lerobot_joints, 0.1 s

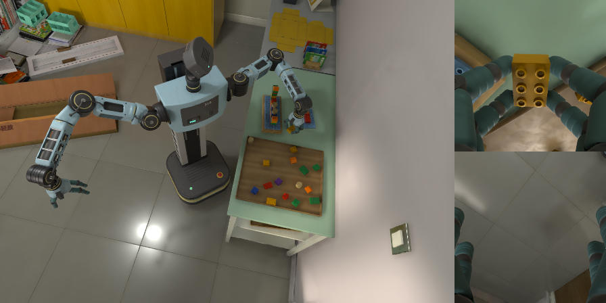R joints 32 130 -58 84 -54 79 50, 215 -671 228, 0 0 -100, 0 100 0, 112, tips 19 -66 131, 19 66 131, -19 66 131, -19 -66 131. L joints 91 113 -100 118 -94 82 16, 293 497 78, 0 -1 -100, 98 18 0, 25, tips 19 21 130, 19 -20 130, -19 -21 130, -19 20 130. Torso joints 641. Base. Camera 844 -306 1358, -40 27 -88, 47 88 5
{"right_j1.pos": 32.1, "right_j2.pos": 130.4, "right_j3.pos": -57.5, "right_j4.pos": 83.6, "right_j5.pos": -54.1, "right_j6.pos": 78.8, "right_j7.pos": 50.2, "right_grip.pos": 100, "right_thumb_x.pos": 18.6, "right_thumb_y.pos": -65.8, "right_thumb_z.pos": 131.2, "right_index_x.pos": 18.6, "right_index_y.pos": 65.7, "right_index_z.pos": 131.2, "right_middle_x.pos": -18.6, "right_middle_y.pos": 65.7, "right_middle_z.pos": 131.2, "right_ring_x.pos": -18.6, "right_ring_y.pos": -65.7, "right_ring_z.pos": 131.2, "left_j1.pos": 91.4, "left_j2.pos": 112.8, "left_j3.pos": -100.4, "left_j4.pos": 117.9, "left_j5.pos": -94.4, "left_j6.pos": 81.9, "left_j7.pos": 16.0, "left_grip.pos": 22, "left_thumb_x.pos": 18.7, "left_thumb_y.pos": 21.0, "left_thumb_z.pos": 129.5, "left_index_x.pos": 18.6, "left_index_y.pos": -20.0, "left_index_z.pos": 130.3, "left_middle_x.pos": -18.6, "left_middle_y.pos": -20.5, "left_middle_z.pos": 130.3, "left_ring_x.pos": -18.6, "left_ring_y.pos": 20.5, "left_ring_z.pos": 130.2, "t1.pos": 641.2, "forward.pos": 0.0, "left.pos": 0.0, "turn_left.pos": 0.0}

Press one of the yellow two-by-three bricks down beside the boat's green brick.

{"right_j1.pos": 32.1, "right_j2.pos": 130.3, "right_j3.pos": -57.6, "right_j4.pos": 83.6, "right_j5.pos": -54.2, "right_j6.pos": 78.7, "right_j7.pos": 50.2, "right_grip.pos": 100, "right_thumb_x.pos": 18.6, "right_thumb_y.pos": -65.8, "right_thumb_z.pos": 131.2, "right_index_x.pos": 18.6, "right_index_y.pos": 65.7, "right_index_z.pos": 131.2, "right_middle_x.pos": -18.6, "right_middle_y.pos": 65.7, "right_middle_z.pos": 131.2, "right_ring_x.pos": -18.6, "right_ring_y.pos": -65.7, "right_ring_z.pos": 131.2, "left_j1.pos": 91.9, "left_j2.pos": 118.7, "left_j3.pos": -100.0, "left_j4.pos": 112.3, "left_j5.pos": -93.9, "left_j6.pos": 82.8, "left_j7.pos": 17.5, "left_grip.pos": 9, "left_thumb_x.pos": 18.7, "left_thumb_y.pos": -2.4, "left_thumb_z.pos": 118.8, "left_index_x.pos": 18.6, "left_index_y.pos": 16.7, "left_index_z.pos": 109.0, "left_middle_x.pos": -18.6, "left_middle_y.pos": 16.9, "left_middle_z.pos": 108.9, "left_ring_x.pos": -18.6, "left_ring_y.pos": -16.9, "left_ring_z.pos": 108.8, "t1.pos": 641.9, "forward.pos": -0.2, "left.pos": 0.1, "turn_left.pos": 0.0}
